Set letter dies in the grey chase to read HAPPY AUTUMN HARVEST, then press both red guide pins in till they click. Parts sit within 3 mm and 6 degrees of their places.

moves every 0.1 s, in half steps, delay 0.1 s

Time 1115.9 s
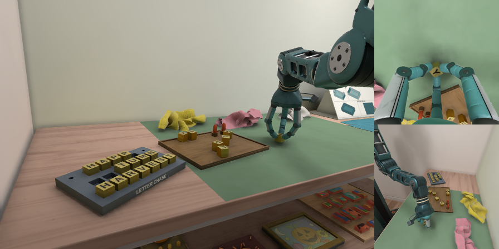C515 R581555436500600500458500409020t500481653i514508652m482510653e575496354

Rm511489494
Rm511489494
Rm511489494
R500500500m511489494
Rt500505498i497498498m506494497
Rt500501500i499500500m501500500
Rt500499500i501500500m499500500
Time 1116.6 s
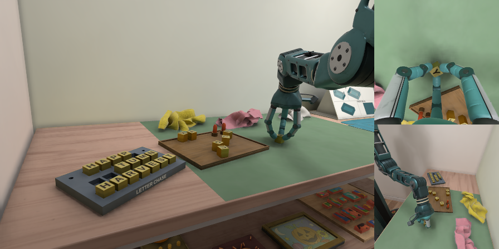C515 R581555436500600500458500409021t500480653i514508652m482510653e575496354

Rt500498500i502501500m499501500
Ri502501500m498501500
Rt500498500i503502500m498501500
Rt500497499i503502500m497502499
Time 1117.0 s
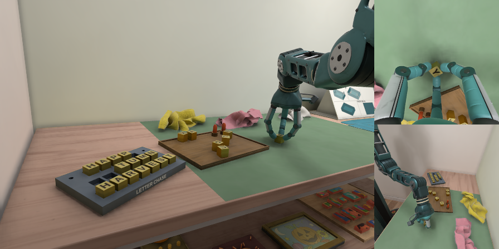C515 R581555437500600500458500409025t500478653i516509652m480512653e575496354

Rm498501500
Rt500499500i503502500m500500499
hold
R500490500
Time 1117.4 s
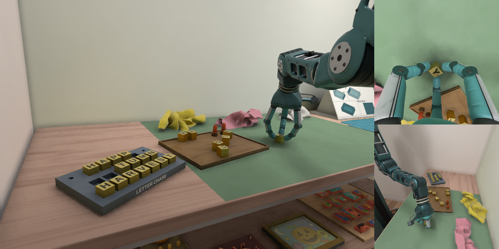C515 R581555437500600500458500409031t500476653i519511652m478513653e575496354

R500474500
R500468500500506500500i501501500
R500474500500518500500
R499484501500528500500
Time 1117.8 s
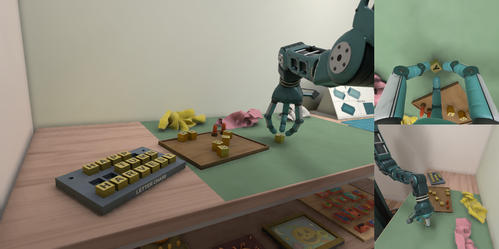C515 R581550436500600500455501411031t500476653i521512652m479512652e575496354

R499492501500534500500
R500496500500538500500
R500496500500540500500
R500496500500538500500
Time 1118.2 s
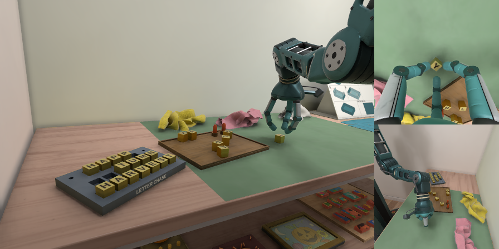C515 R581549437500600501434500425032t500476653i521512652m479512652e574495357

R500496500500538500500
R500496500500540500500
R500498500500540500500
R499502499499538499500
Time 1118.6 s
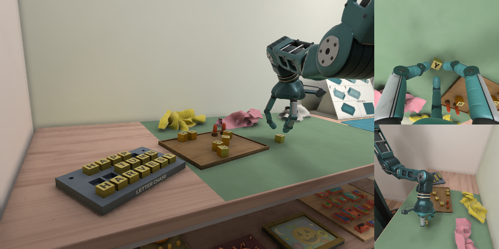C515 R581548437500600501416500446032t500476653i521512652m479512652e572493360

R499502501499538499500
R500504500500540500500
R500504500500540500500
R500504500499540501500
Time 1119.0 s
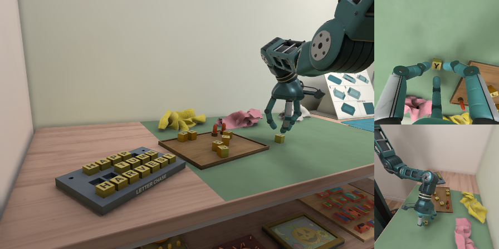C515 R581549436501600501404501472032t500476653i521512652m479512652e571490365

R500502500499538501500
R500504500500538500500
R500504500500538500500
R500502500500538500500
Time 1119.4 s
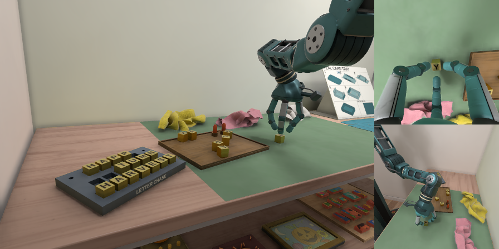C515 R580550437500600500400500499032t500476653i521512652m479512652e570487370

R501502499500538500500
R500502500500534500500
R500504500499526501500
R500502500499518501500
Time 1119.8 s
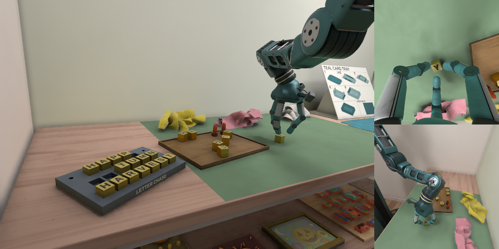C515 R580550437500600501403500525032t500476653i521512652m479512652e570484375

R500502500499512499500
R499500501500506500500
R499500499500504500500
hold
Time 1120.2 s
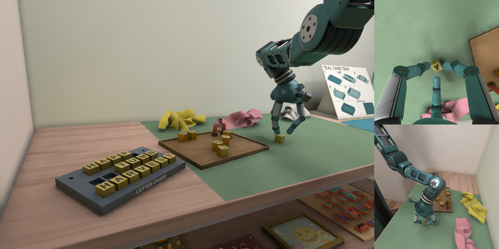C515 R580550437500600500405500532032t500476653i521512652m479512652e570482378

hold
hold
R499506501500504500500
R499514501500508500500
R500518500
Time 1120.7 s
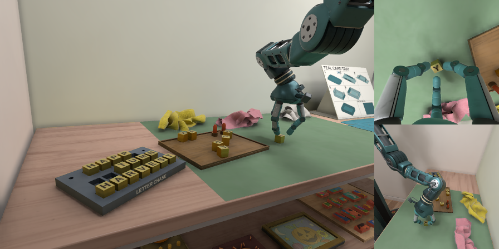C515 R580551437500600500406500535032t500476653i521512652m479512652e570482378

R500518500
R500514500
R500510500
R500506500
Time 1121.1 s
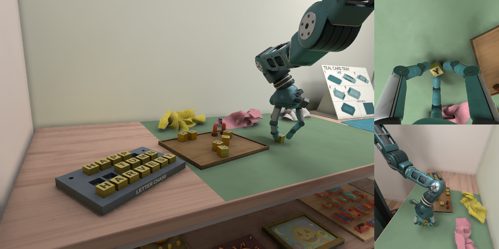C515 R580555436500600500407500536032t500476653i521512652m479512652e570480379

hold
hold
Rt500504499i498499500m502499500
Rt500506499i496498500m504498500
hold
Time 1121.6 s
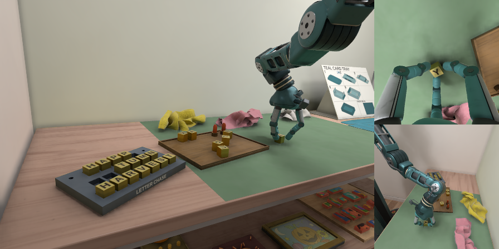C515 R580555437500600500407500536030t500478653i520512652m479512652e570480380

Rt500505500i496498500m504498500
Rt500499500i496498500m499500500
Ri496498500
Ri496498500
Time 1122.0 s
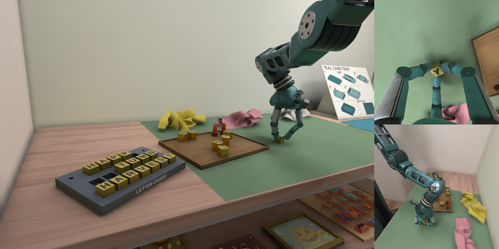C515 R580555437500600500407500536025t500480653i516509653m480511653e570480380

Rt500504499i498499499m504498499
Rt500507498i495497497m508495497
Rt500506498i497498497m507496497
R500500500t500505498i495497497m507496497
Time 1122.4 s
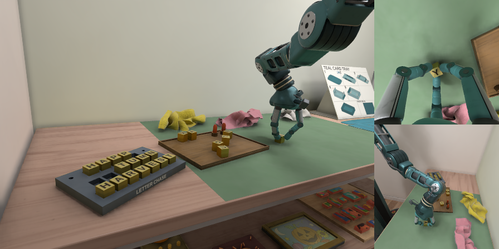C515 R580555437500600500407500536021t500481652i514508652m481511653e570480380

Rt500506498m508495497
Ri494497497m509495496
hold
Rt500506497
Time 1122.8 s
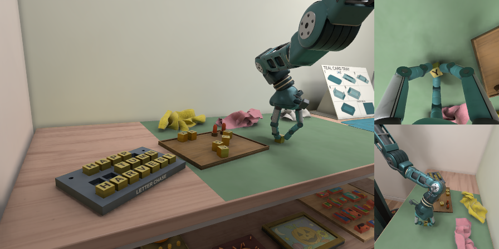C515 R580555437500600500407500536021t500481652i514508651m481511652e570480380

R500496500t500507497
R500482500m509495496
R499462499501500501500m510495496
R494444497507504502500
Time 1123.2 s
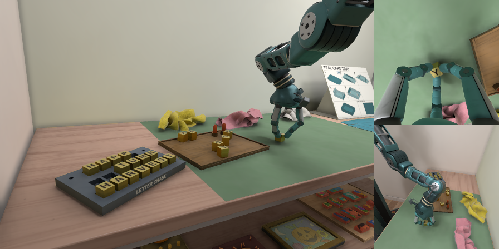C515 R580553437500600500407500536020t500481652i514508651m481511652e570480379

R488436492514508501500t500508497i493496497m511495495
R481450488524512500500t500509496i492496496m512494494
R478470485533514500500m512494494
R478484485537516505500m512494494
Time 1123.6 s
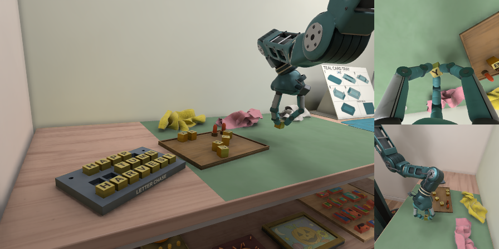C515 R578542435500599513409495542020t500481652i513508651m482511652e570486372

R478488485536518508500
R475490485535520509500
R471492483532520512500
R467492481529522514500
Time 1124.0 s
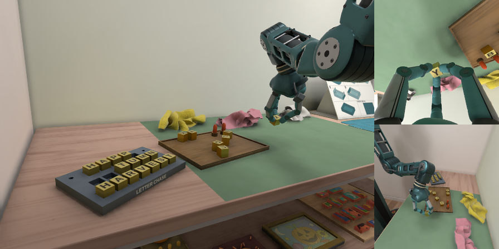C515 R573540433499593538416479550020t500481652i513508651m482511652e570494357

R463494480526524520500
R460494480523524522500
R460496480520524525500
R459496478517524528500
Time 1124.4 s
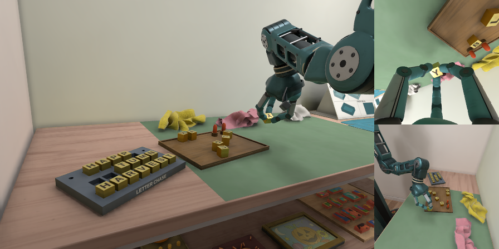C515 R565538429495584555429458557020t500481652i513508651m482510652e570498347

R457498477514524530500i493496497m512494495
R456498478508524533500m512495495
R456498478503524533500m512495495
R454498476500524533500m512494494
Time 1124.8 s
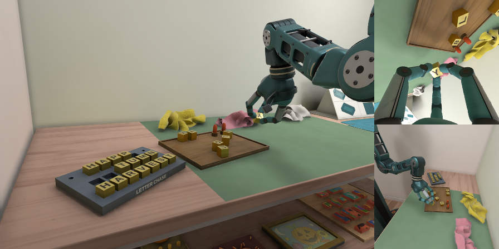C515 R556537425488577563452440564020t500481652i513508651m482511652e571500339

R453500478498522534500m512495494
R453500478495522534500m512495495
R454500476493522534500m512495495
R454498476488522532500m512495495
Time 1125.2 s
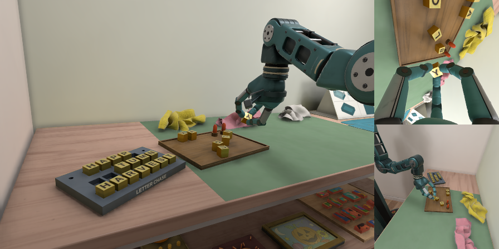C515 R546537420481574564478433571020t500481652i513508651m482511652e572501335

R454498479486522532500m513495494
R454498479483522529500m513495494
R454500479480522526500m513495494
R454500479476524524500t500510496m513495494
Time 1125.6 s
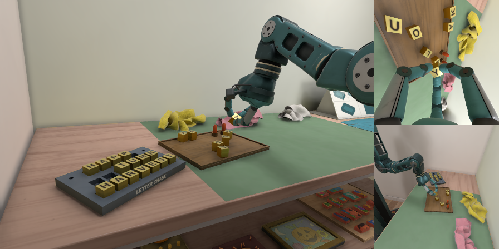C515 R536537415475576560504439579020t500481652i513508651m482511652e572501335

R456498481475524523500m513495494
R456498481475524520500m513495494
R454498479474524518500m513495494
R456498481472524514500i494497497m513495494
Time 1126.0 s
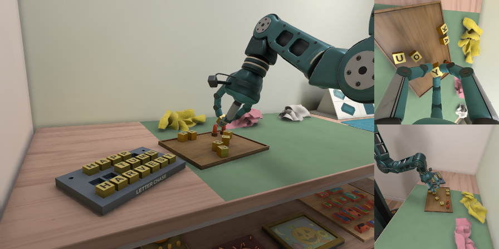C515 R526537411473582550527457586020t500482652i513508651m482511652e570500337

R458498481471524510500m513495494
R458500481468526507500m513495494
R457498482470526506500m513495494
R456498484471528504500m513495494
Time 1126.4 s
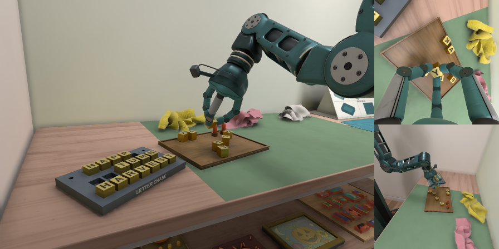C515 R518537406475590536545478586020t500482652i513508651m482511652e567499342

R456498481474530504500m513495494
R453498478476532503500m513495494
R452498476477534504500t500510495m513495494
R450498478479534503500m513495494
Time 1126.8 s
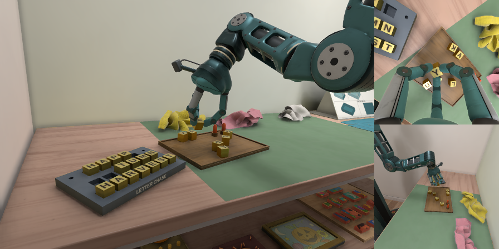C515 R508537402480595524564494577020t500482652i513508651m482511652e563498346

R450500478480534502500m513495494
R450500478480534499500m513495494
R453500478480536496500m513495494
R452498479483536496500m513496494
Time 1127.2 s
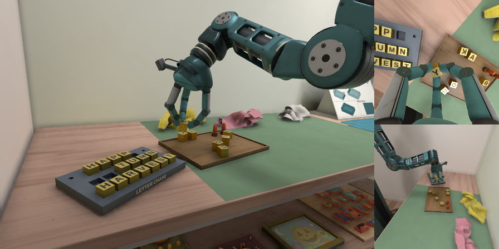C515 R498537397485598515581504559020t500482652i513508651m482511652e559497347

R450500478486536496500m513496494
R449502476486538496500m513496494
R449504476486538494500m513496494
R449506476488538492500m513496494
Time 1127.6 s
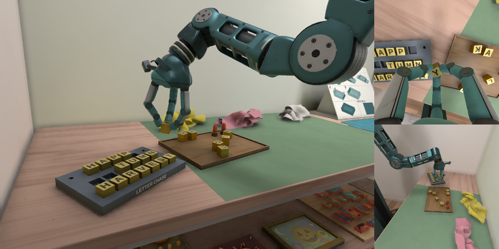C515 R488538392491599507594506534020t500482652i513508651m482511652e554495347

R449506476490538492500m513496494
R450510475492538494500m513496494
R452512476493536495500i493497497m513496494
R457520479497532497500i493497497m513496494
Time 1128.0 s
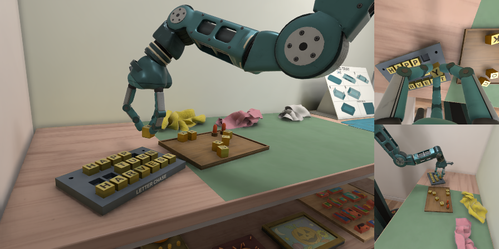C515 R477540387498600501600502508020t500482652i513508651m482511652e547493347

R463526483499524499500i493497497m514496494
R476526489499514499500i493497497m514496495
R490520495500506500500i493497497m514496495
R499514499i493497497m514496495
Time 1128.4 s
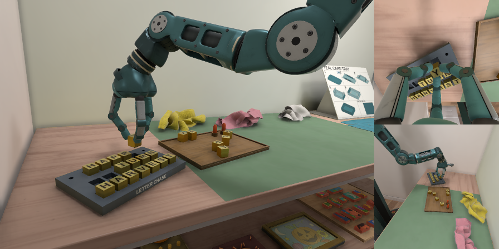C515 R471545384500600500600500493020t500482652i513508652m482511652e543492346

R500508500i493497497m514496494
Ri493497497m514496494
Ri493497497m514496494
Ri493497497m514496494
Ri493497497m514496494
Ri493497497m514496494
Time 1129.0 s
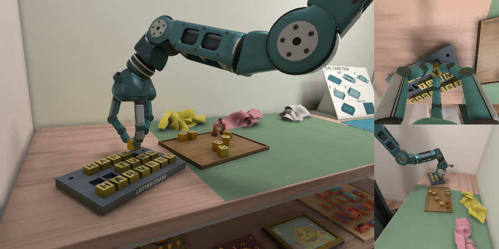C515 R471547384500600500600501493020t500482652i513508652m482511652e543492345

R500504500i493497497m514496494
R500510500499502499500i493497497m514496494
R500514500i493497497m514496494
R500514500i493497497m514496494
R500512500i493497497m514496494
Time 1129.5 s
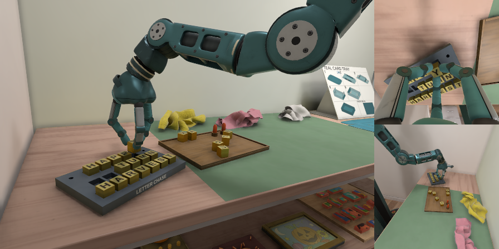C515 R471548384500600500600500492020t500482652i513508652m482511652e543492346

R500510500i493497497m514496494
R500508500t500509496i493497497m514496494
R500508500i492497497m514496494
R500508500m514496494
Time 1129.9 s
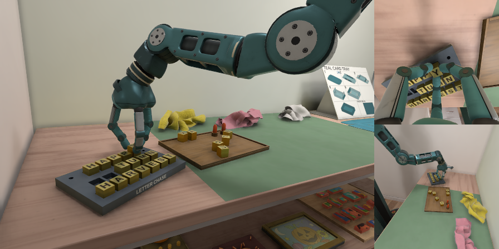C515 R471551384500600500600500492020t500482652i513508652m482511652e543492346

R500508500i492497496m514496494
R500508500i492497496m514497494
R500506500i492497496m514497494
R500504500i493497496m514497494
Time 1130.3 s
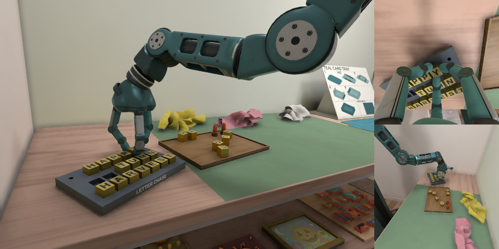C515 R471553384500600500600500492020t500482652i513508652m482511652e543492346

R500500500i493497496m514497494
Ri493497496m514497494
Ri492497497m514497494
Rt500507497i494497498m511498496
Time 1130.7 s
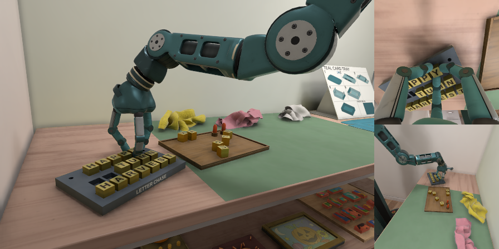C515 R471553384500600500600500492020t500482652i513508651m482511652e542492346

Rt500502499i498499499m504499499
Rt500499500i501500500m499500500
Rt500499500m499501500
Rt500498500i502501500m499501500
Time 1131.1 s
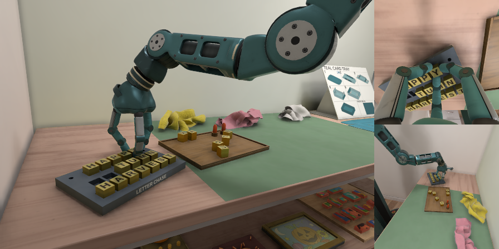C515 R471553384500600500600500492022t500480652i514508652m481511653e542492346

Rt500498500i502501500m498501500
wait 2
Rm498501500
hold
R500498500
R501484499m498501500
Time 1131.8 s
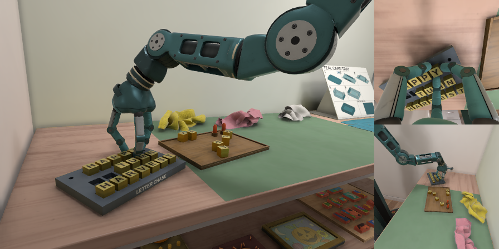C515 R471553384500600500600500492027t500478652i516509652m479512652e542492346

R506466500t500499500i502501500m497502500
R525452504t500498500i504502500m499500500
R550450511500502500500i504502500m501499500
R580460517500504500500i504502500
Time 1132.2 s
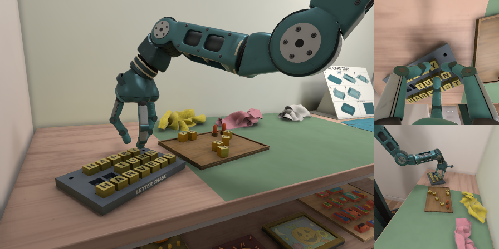C515 R474546385500600500600500492031t500477653i518510652m477513652e544492345

R598474522500504500500
R611486524499504499500
R611494524499504499500
R611500524500504500500
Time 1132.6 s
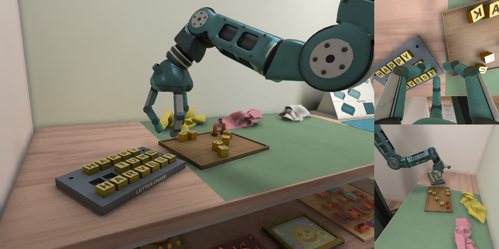C515 R494541389499600500599501489032t500476653i521512652m478512652e556497342

R608506524501504499500
R604512522500504497500
R597518521499504499500
R577524517500504500500
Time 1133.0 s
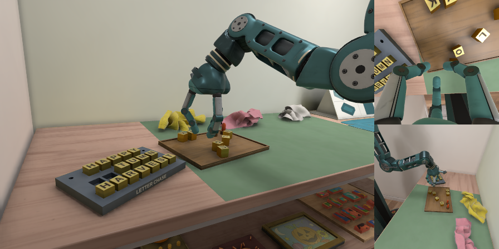C515 R516542394499600500599501486032t500476653i521512652m479512652e566500337

R555528513
R531526507
R514520504
R503512500
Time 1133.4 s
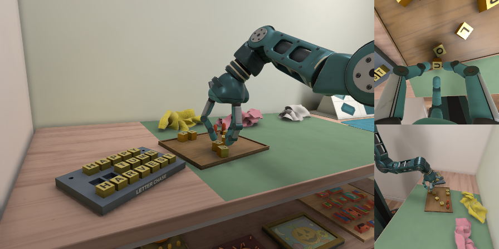C515 R526547396499600500599501484032t500476653i521512652m479512652e571501334

R500508500
hold
hold
hold
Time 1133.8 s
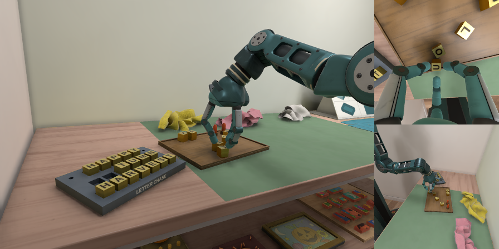C515 R527549396499600500599501485032t500476653i521512652m479512652e571501334

R499506501500502497500
R499512501500504497500
R500518500
R500518500
R500514500
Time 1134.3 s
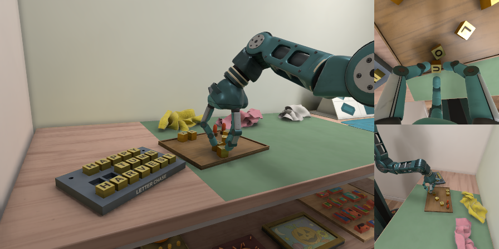C515 R526551396501600500599499483032t500476653i521512652m479512652e571501334

R500510500
R500506500
hold
hold
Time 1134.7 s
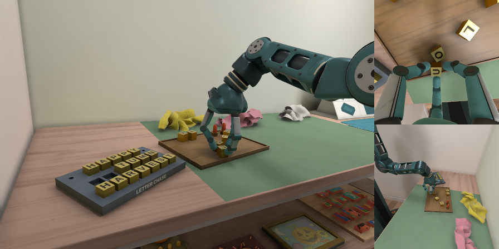C515 R526553396501600500599500483032t500476653i521512652m479512652e571501333

Rt500503500i498499500m502499500
Rt500505500i496498500m504498500
Rt500505500m504498500
Rt500505500i496498500m504497500
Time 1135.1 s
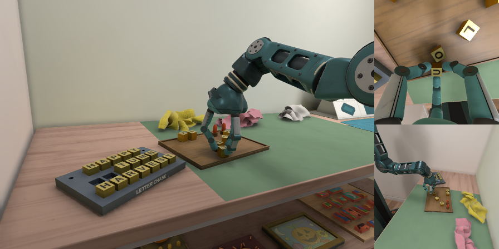C515 R526553396500600500599500483027t500479653i519511652m481511653e571501333

Rt500500499i501500500m504497500
Rt500502499i498499499m502499499
Rt500506497i494496497m506497497
Rt500508497i491495496m507496496
hold
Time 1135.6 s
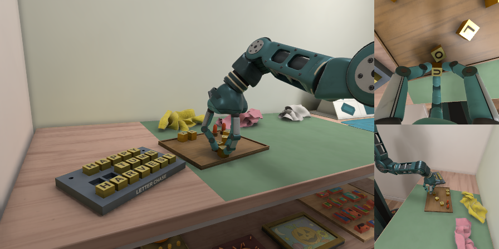C515 R526553396500600500599500483024t500480652i519511652m483510652e571501333

hold
R500482500
R499464499500498500500
R496452498501490501500i492495496
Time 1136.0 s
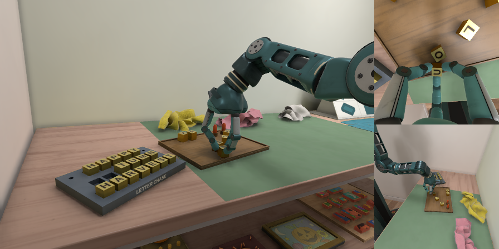C515 R527552396501600500599499483023t500481652i518511652m484509652e571501333

R493452495503480503500
R489464494506470503500i491494496m507496497
R488478492508464503500t500508497i490493495m509496496
R488486489508460503500t500509496i489493494m510495495
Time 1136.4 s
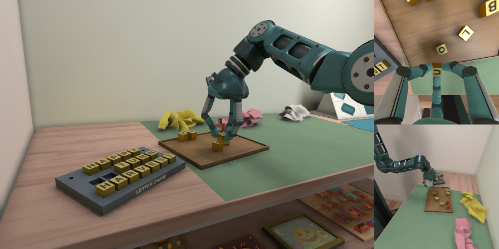C515 R525543396499600502600501496023t500481652i518511652m484509652e570501335

R488488489510460505500i489493495
R486490491510462505500i489493495
R488492489510462505500i489493495m509495496
R486492491511462503500
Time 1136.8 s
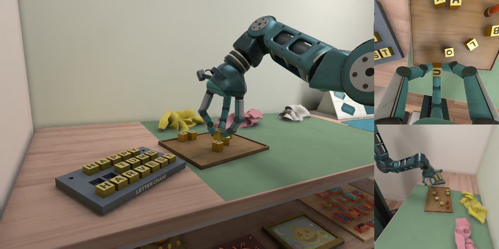C515 R522541394494599509597504523022t500481652i518510652m484509652e570501335

R485494489511462503500
R485496489511462503500
R488496489514462504500
R486496488514464504500
